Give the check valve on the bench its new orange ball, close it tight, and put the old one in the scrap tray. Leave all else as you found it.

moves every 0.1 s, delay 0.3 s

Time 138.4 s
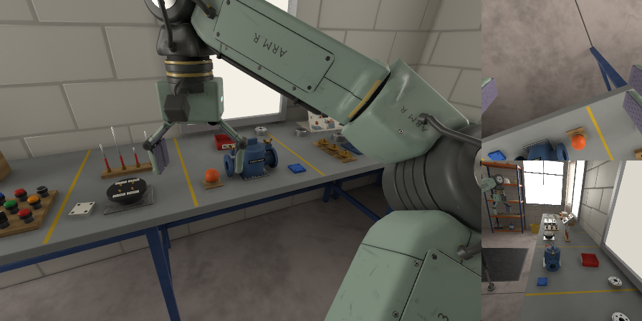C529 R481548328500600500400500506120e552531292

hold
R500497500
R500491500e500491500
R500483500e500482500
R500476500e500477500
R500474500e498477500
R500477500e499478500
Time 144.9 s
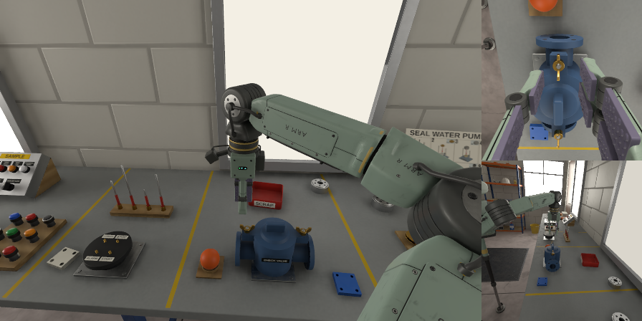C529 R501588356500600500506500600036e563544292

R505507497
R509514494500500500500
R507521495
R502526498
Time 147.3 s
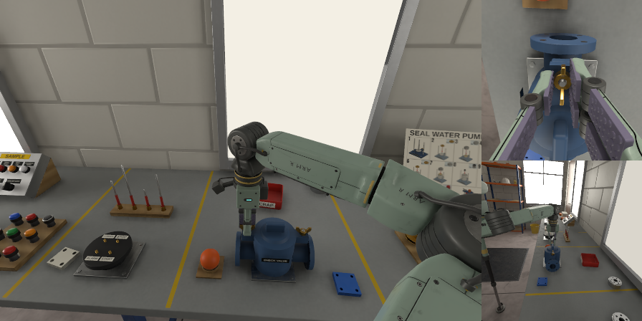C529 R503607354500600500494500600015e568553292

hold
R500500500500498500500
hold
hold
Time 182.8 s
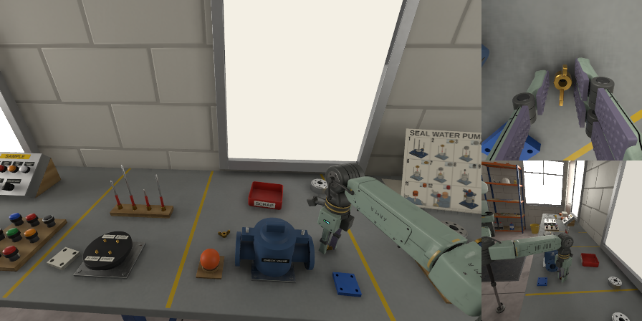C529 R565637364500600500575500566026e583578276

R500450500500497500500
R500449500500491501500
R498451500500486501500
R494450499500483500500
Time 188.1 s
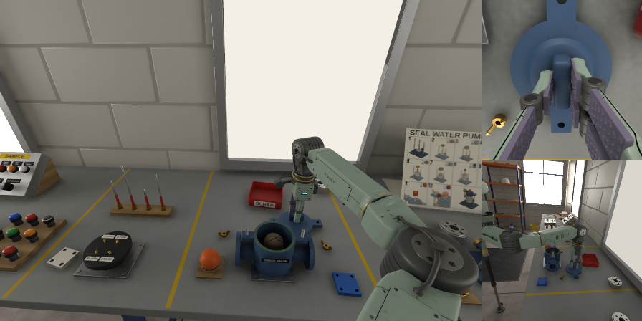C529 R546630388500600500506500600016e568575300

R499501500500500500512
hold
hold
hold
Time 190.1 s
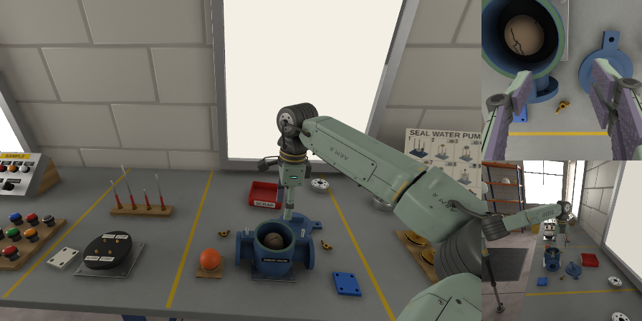C529 R529600363500600501506499600060e573557287

R494515491
R498508497
hold
R500500500
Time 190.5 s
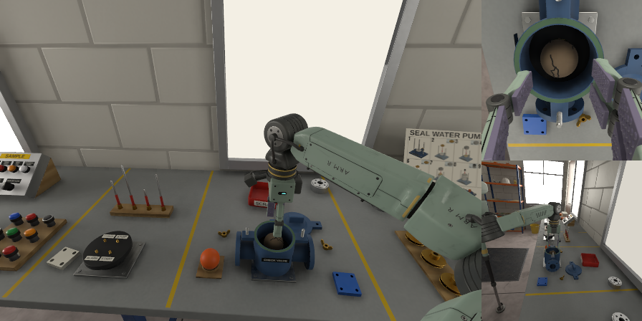C529 R522604353500600500506500600060e576557282

hold
R500506500
R500517500
R500525500
R500528500
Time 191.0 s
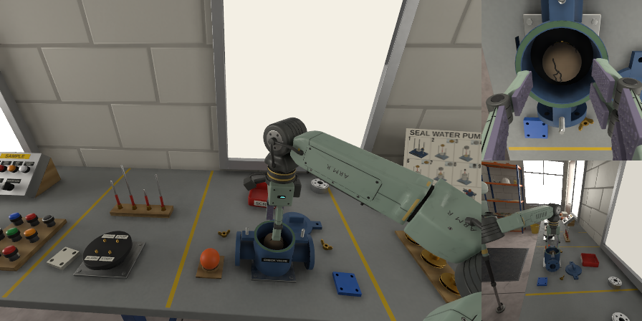C529 R522605353500600500506500600060e576558282

R500526499
R500523500
R500515500
hold
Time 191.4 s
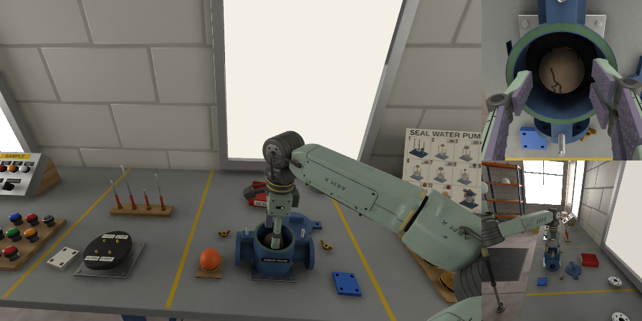C529 R522614353499600500506500600060e577562282

hold
hold
R500500500500500500489
hold
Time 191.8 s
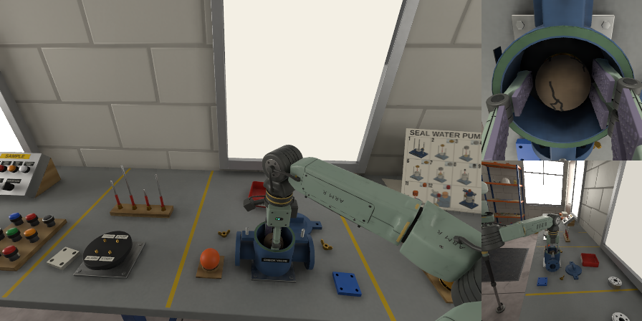C529 R522620353499600500506500600060e578565282

hold
hold
hold
hold
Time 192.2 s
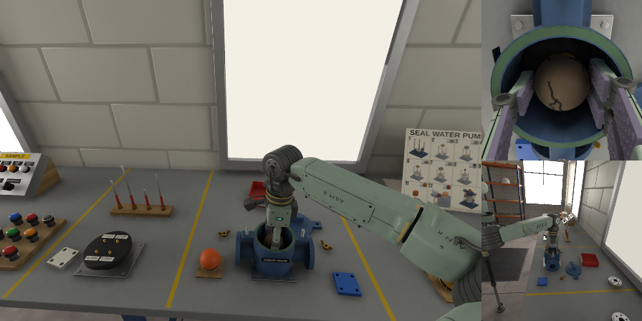C529 R522620353499600500506500600053e578565282

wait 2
R500486500
R500470500
R500455500500504500500
R500450503500510500500
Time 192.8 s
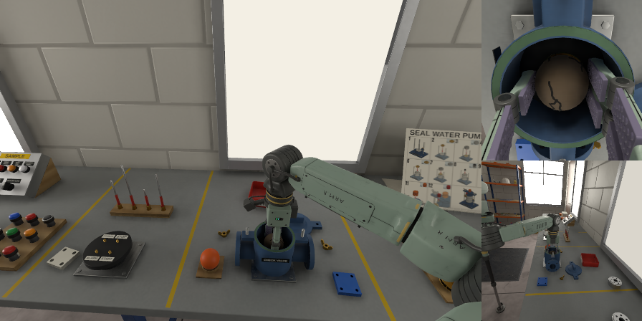C529 R522620353499600500506500600051e578565282

R500456516500518499500
R501466531499525500500
R501481544499528500500
R502494552500529500500
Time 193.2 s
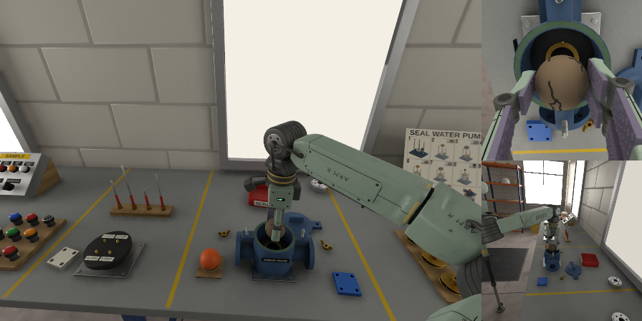C529 R522603353499600500513500599051e576557282

R502500556501530499500
R502501555501529499500
R502501556501529499500
R502502556502529499500
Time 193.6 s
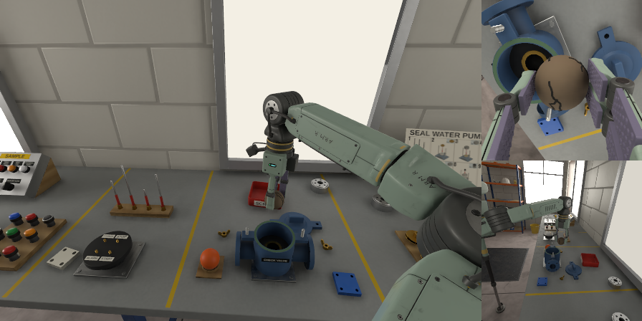C529 R522594371499600499551501586051e566550293

R502502557507530500500
R503503556513530500500
R503511553517529500500
R503521550519529501500
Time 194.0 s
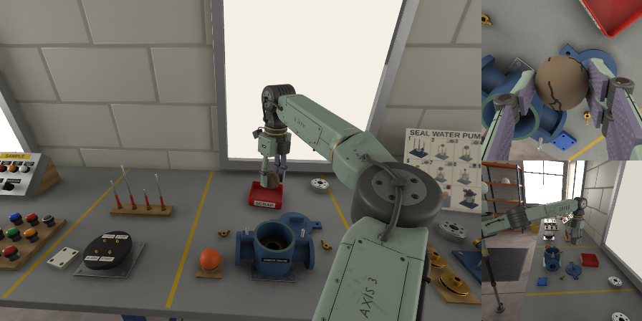C529 R523594394499600499582501557051e549551310

R502534538514528503500
R502542524508526504500
R501543512503523505500
R500536504500518504500
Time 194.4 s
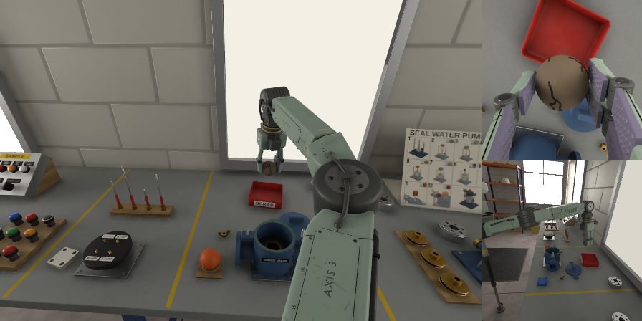C529 R524598417502598520599495516051e540555317

R500521500499510503500
R500507499500503501500
hold
R500500500
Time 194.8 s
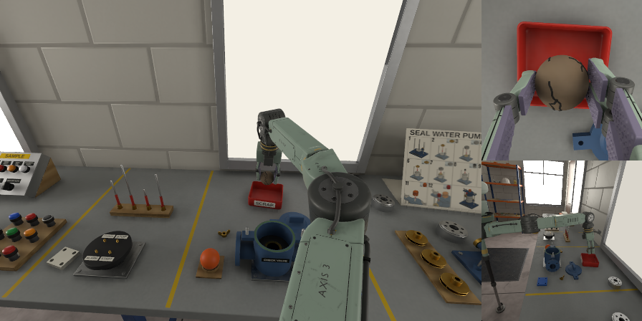C529 R524614423503597525598501482051e540563320

R500502501
R500512501
R500523500499500500500
R501528500
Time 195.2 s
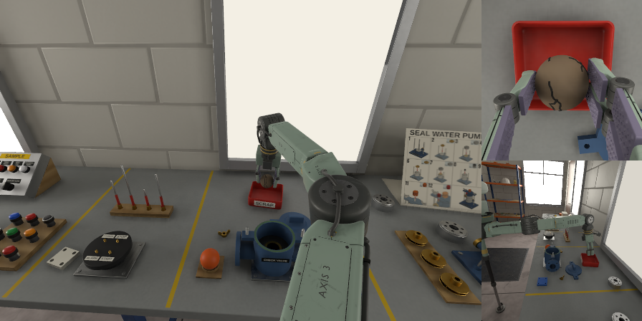C529 R524616423503597524598502480051e541564320

R500526501499500500500
R500521500499500500500
R500515500
R501508500
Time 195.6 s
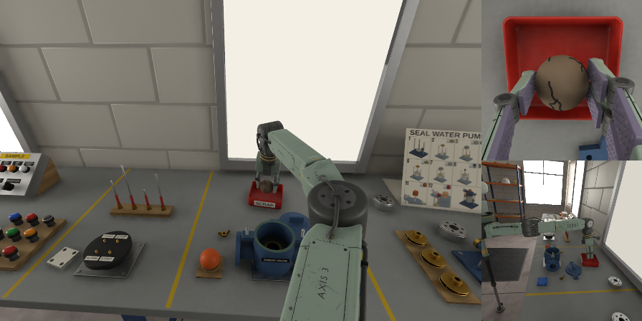C529 R524624423503597523598502480051e541568320

hold
hold
hold
R499500500500500500513
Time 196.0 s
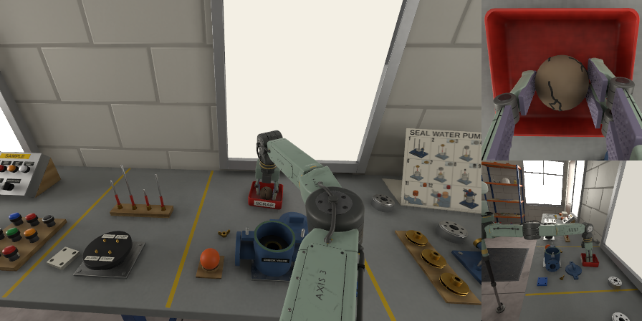C529 R525631423503597522598502480051e541571321

hold
hold
hold
hold
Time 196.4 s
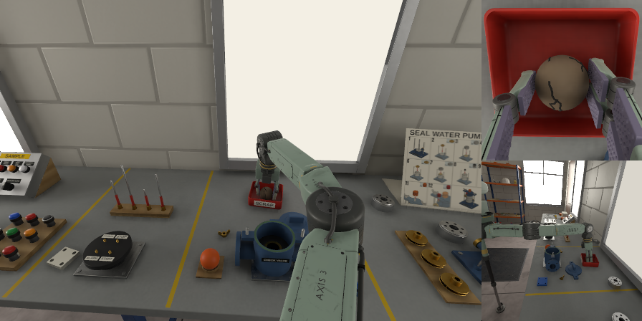C529 R524631423503597523598502480054e541571321

hold
R501493500
R501480500501500500500
R500465500502500500506
R500455500503499500500
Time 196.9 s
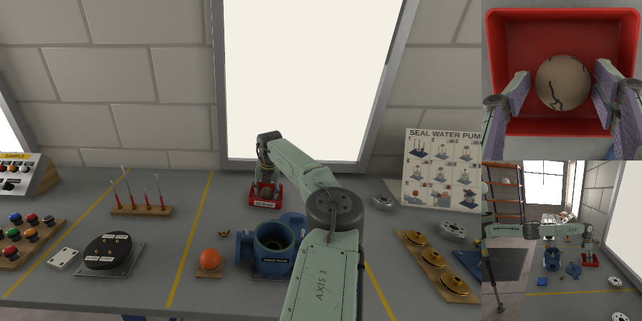C529 R524631423503597522598502480064e541571321

R498450497
R494452490499498499500
R487460479493496500500
R477472464485495502500
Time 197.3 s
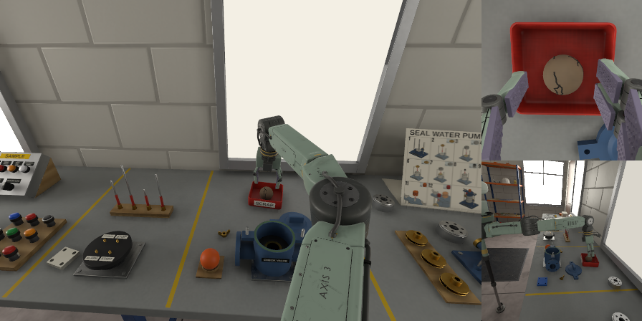C529 R524615423503597526598502480070e541565320

R470484452482496502500
R466494446484496501500
R466499444489495501500
R467501445495495501500
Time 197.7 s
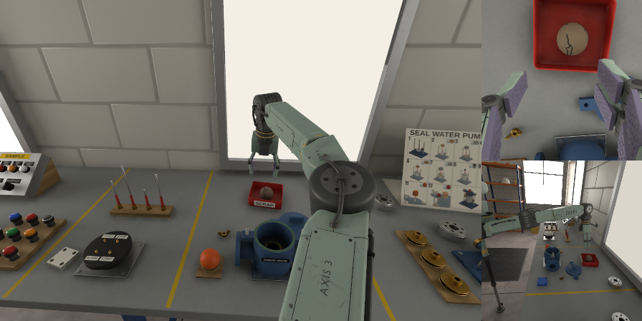C529 R517600412501599513599501485070e539556318

R465501443498496501500
R465501444498496500500e522499484
R465501445498495500500e517502488
R468502449499496501500e512498489
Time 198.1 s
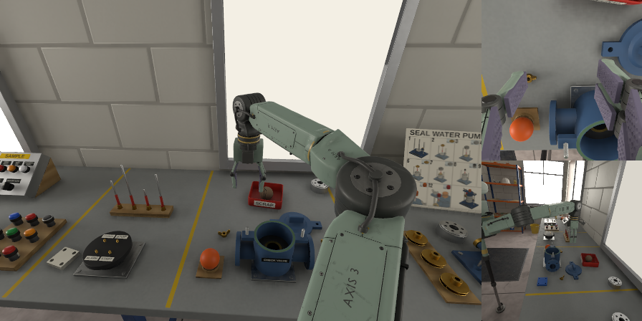C529 R503599389500600502600500492070e546550312

R469503450499496501500e510504493
R471504454499496501500e508512500
R474513460499496501500e505512502
R479525467499497500500e503511503
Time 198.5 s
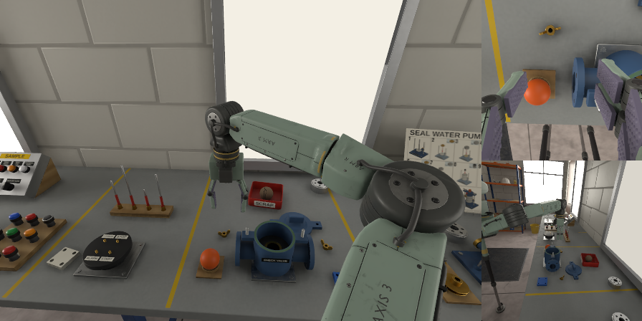C529 R489600366500600501600500498070e554549305

R486531478499497500500
R492532488
R497524496499498501500
R499512499
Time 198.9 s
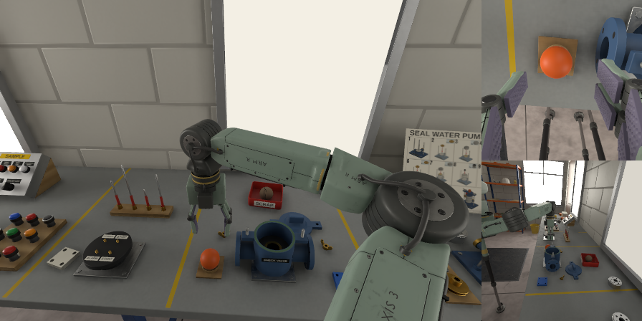C529 R479607350501600501600499503070e557553305

hold
hold
hold
R500511500500500500497
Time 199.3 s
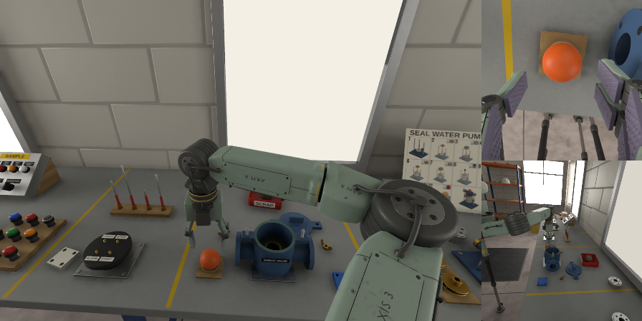C529 R477615348500600500600500506070e557557306

R500522500
R500527499
R500526500
R500523500
R500517500
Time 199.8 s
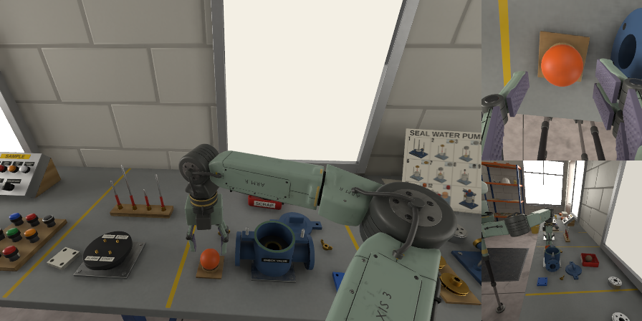C529 R478620348500600500600500506067e558559307

R500510500
hold
R500500500
hold
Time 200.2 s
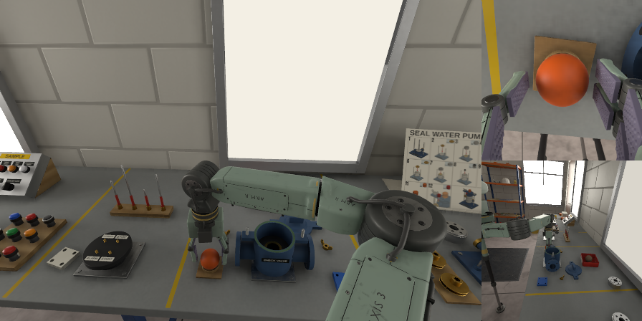C529 R477629348500600500600500506067e558563308

R500500500500500500481
hold
hold
hold
hold
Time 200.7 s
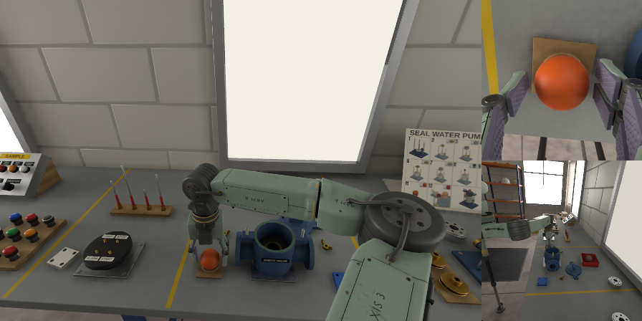C529 R478630348500600500600500506066e558564308

hold
R500498500
R500488500
R500476500
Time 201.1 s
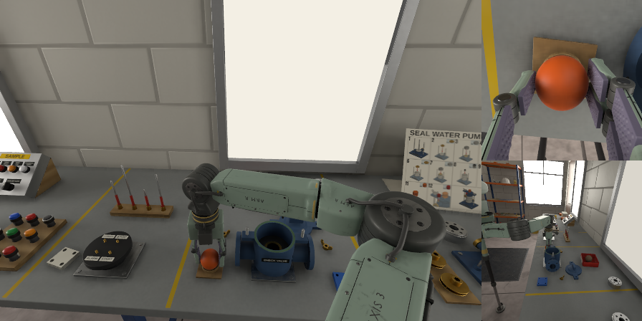C529 R478630348500600500600500506051e558564308

R501464500500494500500
R501456500500486500500
R501451500500478500500
R502450500500473500500
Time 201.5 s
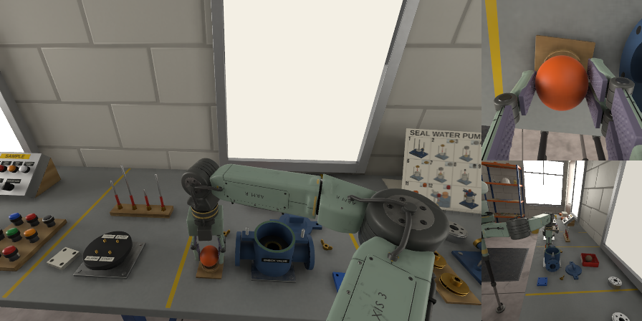C529 R477625348500600500600500506050e558561307

R512454501500471500500
R525461502500470500500e509501492
R539475504500470500500
R546490505499470500500e523506479
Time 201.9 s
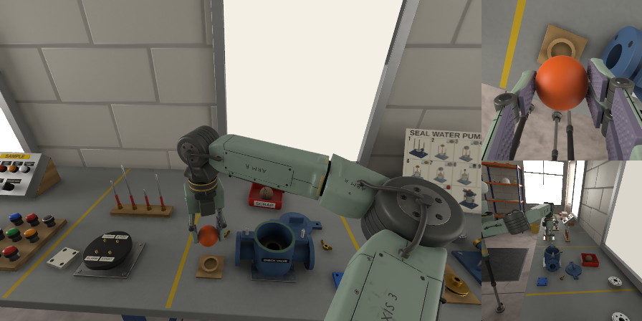C529 R478605348500600501594500535050e557555305

R551498506500470499500e524501473
R551500506500470499500e522499472
R553502506500469500500e521501472
R549505505500470500500e518500473
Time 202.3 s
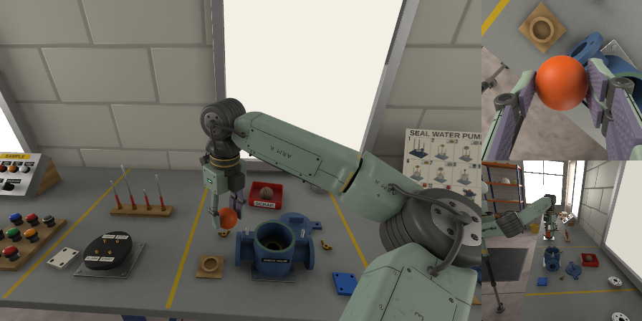C529 R493594350499600500569501572050e564556299

R539519504500470500500e515504478
R526533503500473499500
R512539502500483499500
R504540500
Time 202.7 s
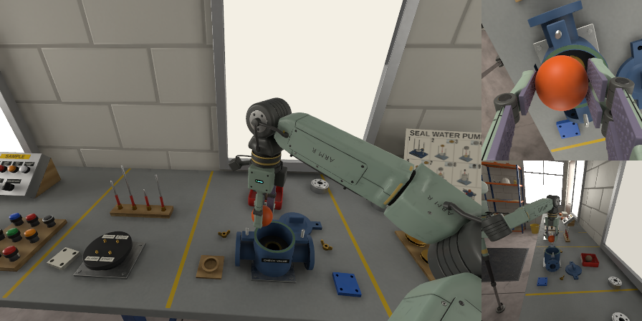C529 R515595352499600500532500595050e573557287

R499534499
R499528499
R500521500
R500515500
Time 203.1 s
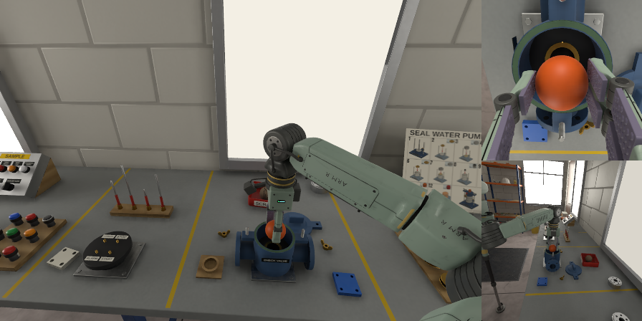C529 R522610353500600500506500600050e577564284

R500508500
hold
hold
R500500500500500500508
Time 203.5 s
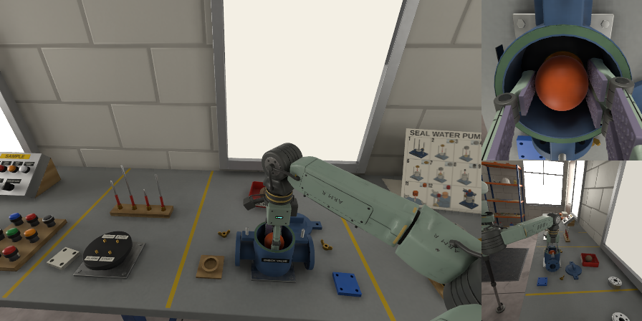C529 R522620353500600500506500600050e578569284

hold
hold
hold
R500498500
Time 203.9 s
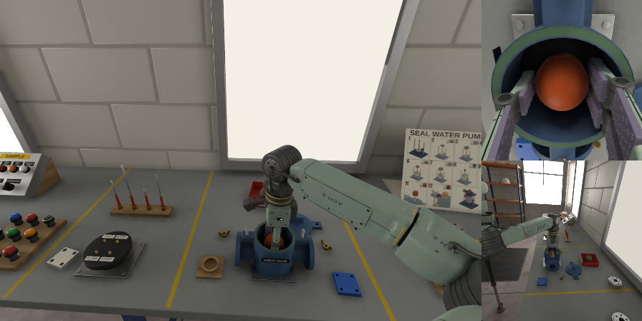C529 R522621353500600500506500600052e579569284

R500487500
R500474500500500500481
R500462501
R503458504
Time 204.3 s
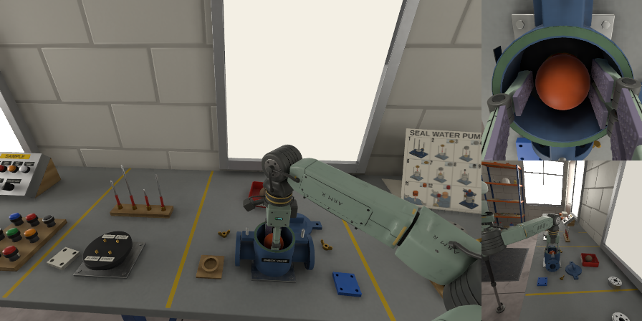C529 R522620353500600500506500600059e579569284

R511466516
R520477528
R526489537
R527498540
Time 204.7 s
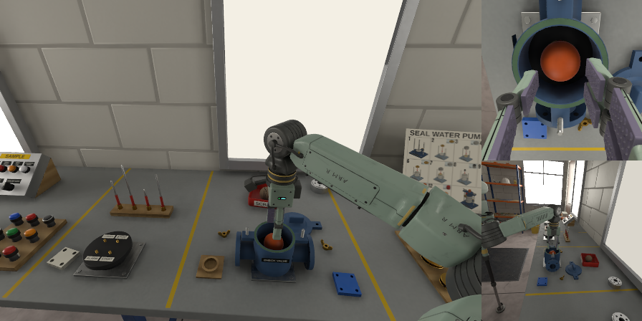C529 R523604354500600500506500600043e577562284

R529501541
R529503541
R528509540
R525516536
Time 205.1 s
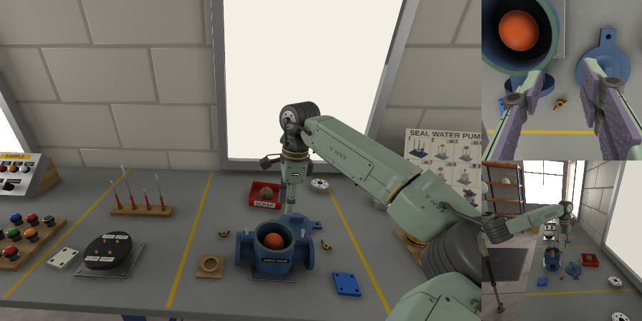C529 R534600370499600499506501600039e572560290

R518528526
R511537515
R504537506
R501531502
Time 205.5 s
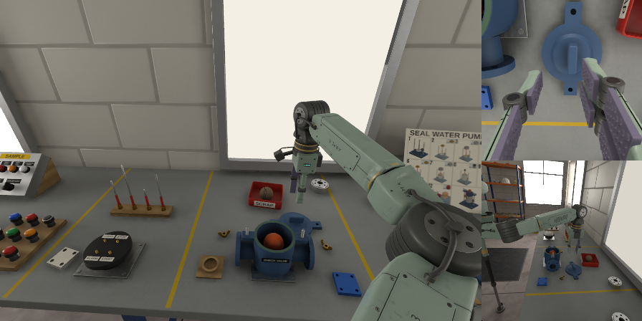C529 R545604386499600499506501600039e566562300

R500518500
hold
hold
hold
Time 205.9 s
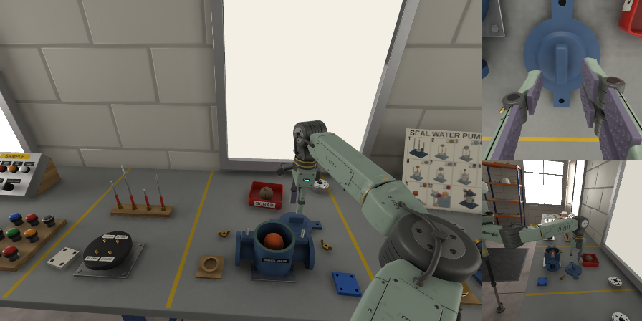C529 R546618388500600499506501600039e566569301

hold
R500514500500500500490
R500528500
R500532500
R500525501
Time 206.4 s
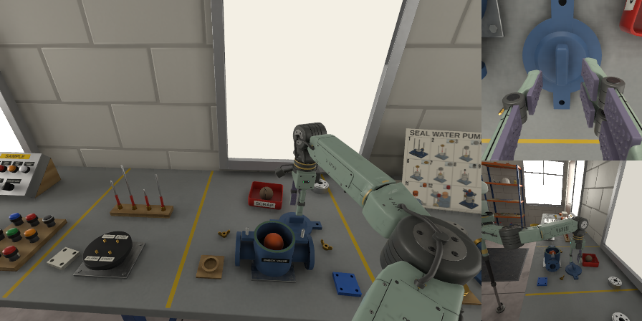C529 R546618388500600500506500600039e567570301

R500514500
hold
hold
hold
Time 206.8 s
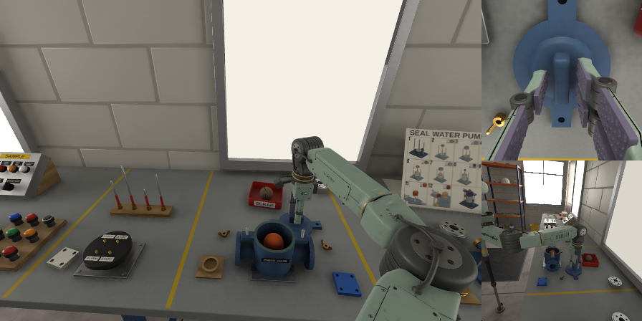C529 R546630388500600499506501600029e568576301

R500500500501500500470
hold
hold
hold
hold
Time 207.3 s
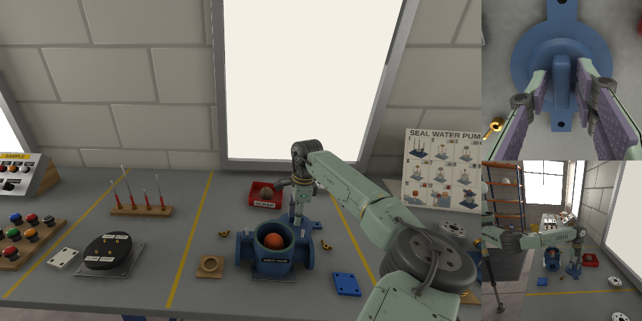C529 R546631388500600500506500600029e568576301

hold
hold
hold
R500492500
